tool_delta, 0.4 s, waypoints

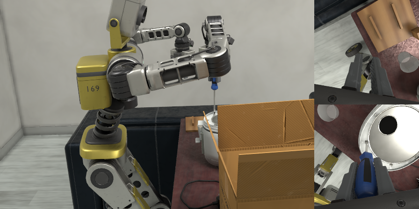R 186 495 1667, -2 100 2, 77 3 -63, 24. L 83 574 2013, -1 100 0, 72 0 -70, 15. Base. Camera 817, -2 33 94, 100 7 0

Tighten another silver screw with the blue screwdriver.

R501499501500499501476 L500500500500500500500
